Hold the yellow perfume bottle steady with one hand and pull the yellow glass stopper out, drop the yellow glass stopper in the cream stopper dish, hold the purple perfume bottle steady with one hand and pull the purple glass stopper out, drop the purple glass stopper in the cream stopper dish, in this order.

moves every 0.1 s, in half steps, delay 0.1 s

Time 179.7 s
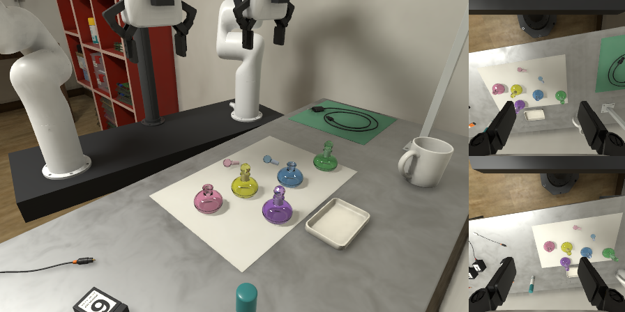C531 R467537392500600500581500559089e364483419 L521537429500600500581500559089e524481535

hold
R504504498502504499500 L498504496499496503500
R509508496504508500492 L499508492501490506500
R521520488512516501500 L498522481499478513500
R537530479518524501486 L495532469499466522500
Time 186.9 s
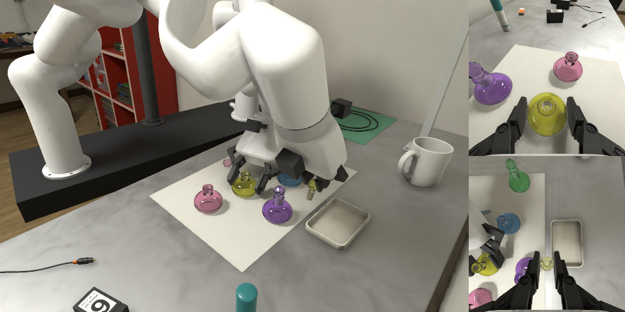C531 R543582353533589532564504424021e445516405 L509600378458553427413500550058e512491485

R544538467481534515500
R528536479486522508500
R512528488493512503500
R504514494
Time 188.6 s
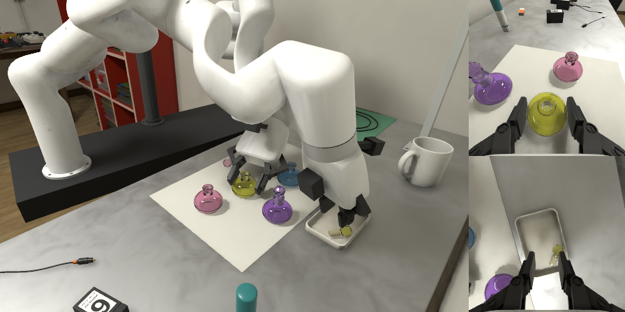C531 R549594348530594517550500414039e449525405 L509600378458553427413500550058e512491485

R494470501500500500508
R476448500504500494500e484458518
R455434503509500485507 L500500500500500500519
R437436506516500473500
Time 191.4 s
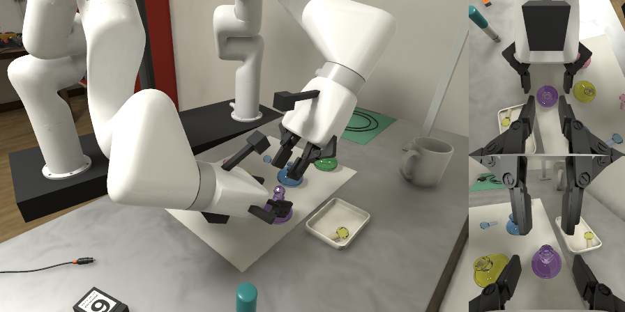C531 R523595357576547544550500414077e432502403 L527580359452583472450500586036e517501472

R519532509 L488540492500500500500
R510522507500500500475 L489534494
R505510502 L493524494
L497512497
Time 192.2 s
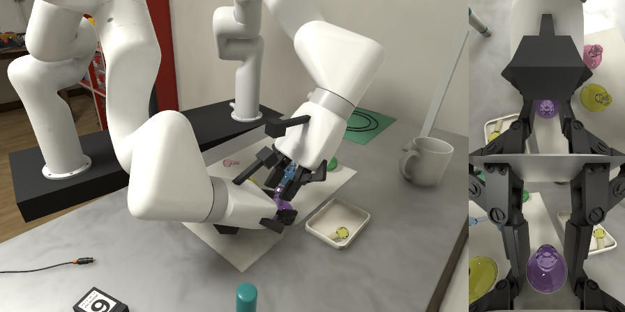C531 R526600358576547544550500414060e435505402 L525588358452583472450500586036e517504469

hold
hold
hold
hold
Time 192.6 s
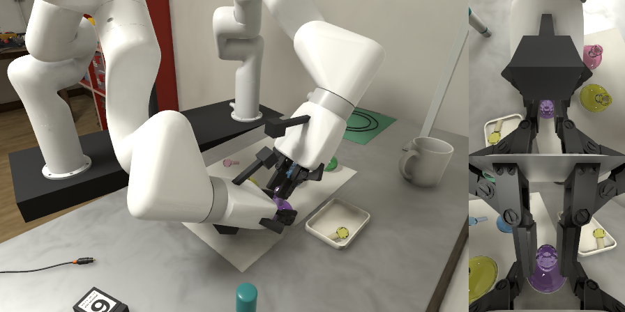C531 R526600358576547544550500414060e435505402 L525588358452583472450500586020e517504469

hold
L500496500500500500490
L500492500
L500484500
L500478500
L500474500
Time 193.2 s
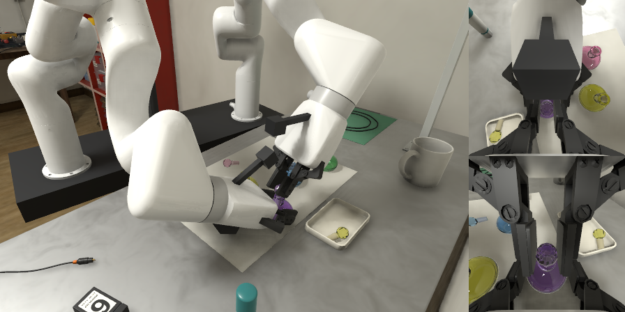C531 R526600358576547544550500414060e435505402 L525586358452583472450500586020e517503470

L500472500
L499470498
L500474500
L500486500
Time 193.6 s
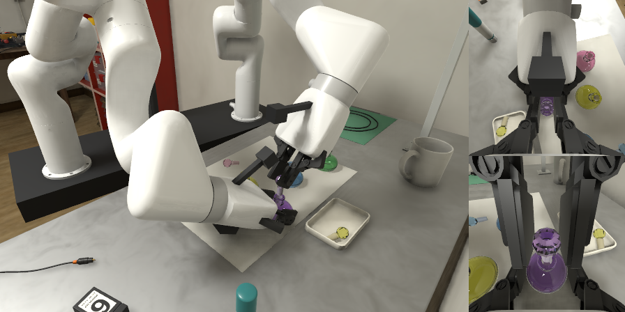C531 R526600358576547544550500414060e435505402 L525580358452583472450500586020e517501471

hold
hold
hold
hold
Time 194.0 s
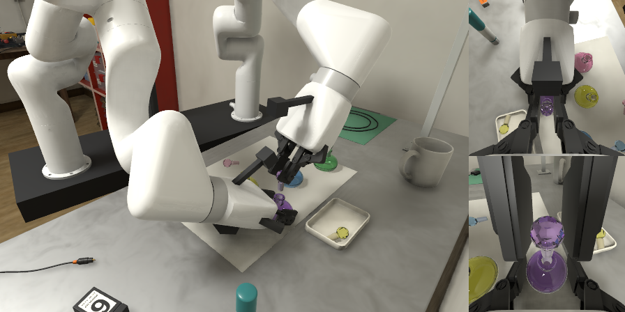C531 R526600358576547544550500414060e435505402 L525579358452583472450500586020e517501471

L513494499
L532492499503500497500
L568494496508500488500
L594504495514500478500
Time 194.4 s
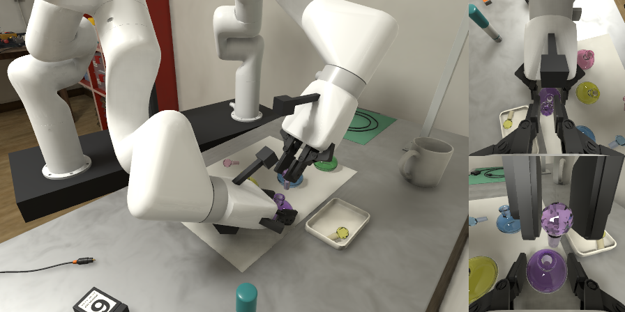C531 R526600358576547544550500414060e435505402 L531578357455585474450500586020e519503470

L609518493518500468500e516550458
L609532493521500464500
L585548495518502468500
L566554497515500474500
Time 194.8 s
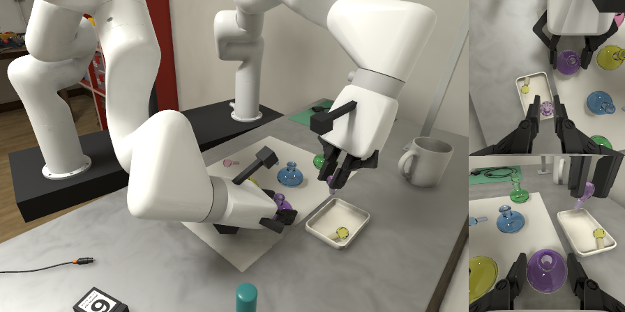C531 R526600358576547544550500414060e435505402 L552584356475596486450500587020e523514462

L539548500508500483500
L516532497503500492500
L504516498
hold
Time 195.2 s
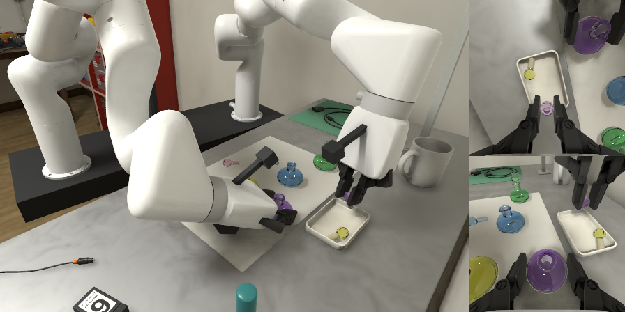C531 R526600358576547544550500414060e435505402 L557591356482598490450500587020e524519459

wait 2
L500500500
hold
L500506500
R500500500500500500517 L500514500
L500520500
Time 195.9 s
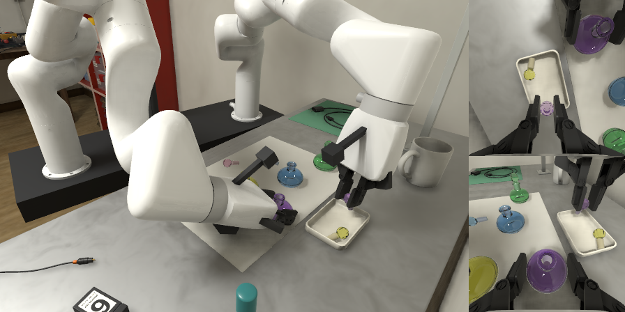C531 R526600358576547544550500414060e435505402 L557591356482598489450500586020e524519459

R499498498 L500518500500500500516
R495490498
R489478494
R479458487 L498486501
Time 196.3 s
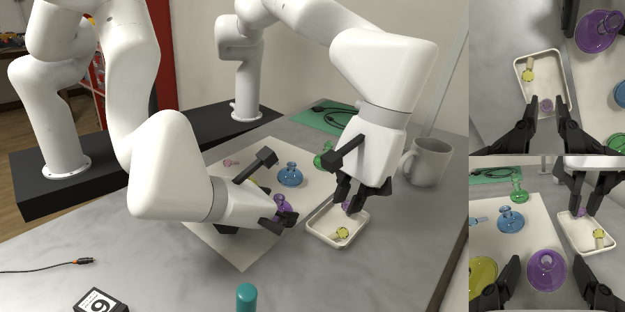C531 R525599358576547544550500414077e434504402 L557594356482598489450500586036e524519458

R470442483 L500466504
R464426479e465466511 L498432514
R465424481e464466514 L494410527
R469430485 L491406535
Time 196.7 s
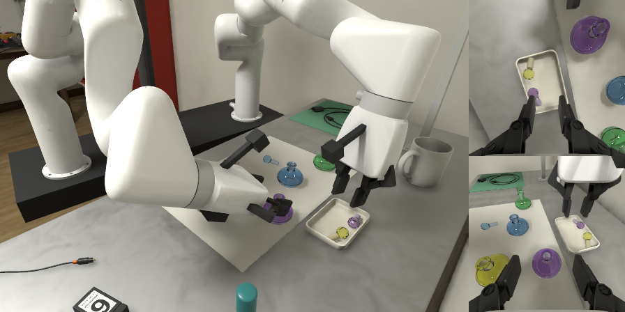C531 R519586354577547544550500413077e427497405 L557586358482598489450500586036e523513462

R474440485 L489420535
R482460488 L495444528e487472521
R490476493 L495464518
R497488497 L497484508
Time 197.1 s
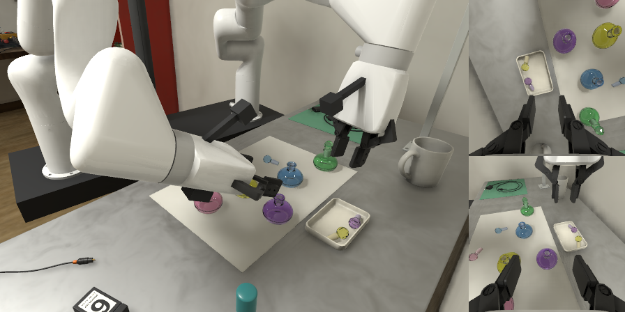C531 R514576352576547544550500413077e422494406 L555571364482598489450501586036e520506467

L499494503
hold
R500502500
hold
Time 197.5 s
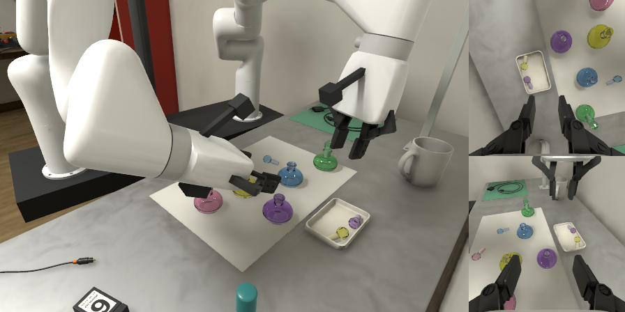C531 R514575352576547544550500414077e422493406 L555570364482598489450500586036e520506467

hold
hold
hold
hold
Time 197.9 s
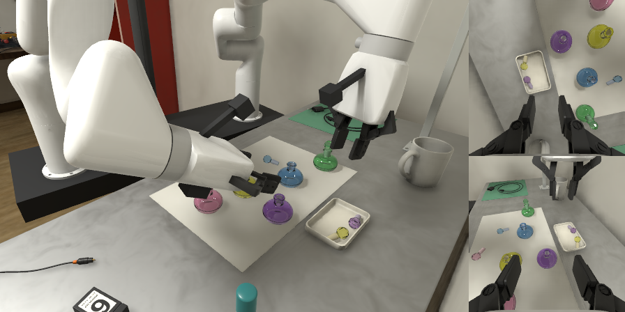C531 R514575352576547544550500414077e422494405 L555570364482598489450500586036e520506467

hold
hold
hold
hold
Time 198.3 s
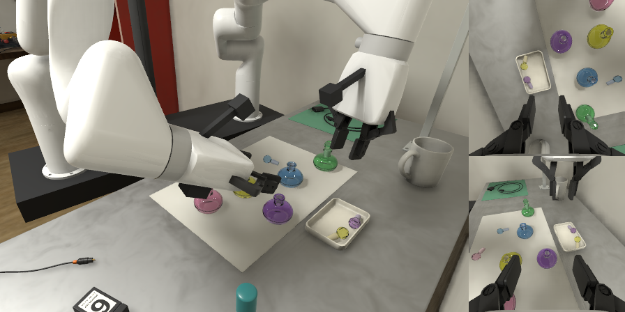C531 R514575352576547544550500414077e422494405 L555570364482598489450500586036e520506467

done
